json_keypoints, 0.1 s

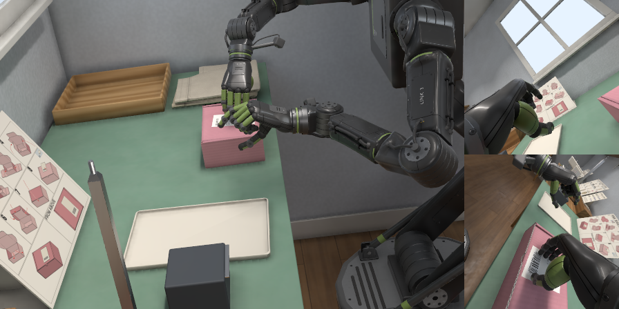R 460 -23 868, 11 -1 -99, 15 99 0, 42, tips 15 18 124, 21 76 126, 4 76 125, -12 77 122, -27 78 109. L 486 218 925, 85 0 -53, -53 2 -85, 38, tips 15 -11 124, 15 -83 126, 7 -44 74, -10 -40 66, -22 -39 59. Base. Camera 416 1632 1598, 5 -89 -46, -99 1 -14
{"right": {"points": [447.8, -21.8, 987.7, 455.9, -54.3, 868.3, 465.1, 7.5, 868.5], "thumb": [14.9, 18.2, 124.3], "index": [20.8, 75.7, 125.5], "middle": [3.8, 75.8, 124.8], "ring": [-12.4, 76.5, 121.6], "little": [-27.1, 78.2, 109.1]}, "left": {"points": [384.7, 217.2, 988.7, 470.8, 218.3, 900.3, 501.6, 217.0, 949.1], "thumb": [15.3, -10.5, 124.5], "index": [15.4, -82.9, 125.5], "middle": [6.5, -43.6, 74.4], "ring": [-9.9, -40.4, 65.8], "little": [-21.5, -39.0, 59.3]}, "base": [0.0, 0.0, 0.000]}

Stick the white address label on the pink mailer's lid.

{"right": {"points": [440.3, -21.7, 985.7, 447.8, -54.8, 866.5, 456.9, 7.1, 866.3], "thumb": [15.0, 18.1, 124.3], "index": [21.5, 76.1, 124.9], "middle": [3.9, 75.9, 124.7], "little": [-27.4, 78.8, 108.9]}, "left": {"points": [385.0, 217.2, 988.7, 471.0, 218.3, 900.2, 501.9, 217.0, 949.2], "thumb": [15.3, -10.3, 124.5], "index": [15.4, -83.1, 125.6], "ring": [-9.9, -40.3, 65.3], "little": [-21.3, -39.0, 59.4]}}
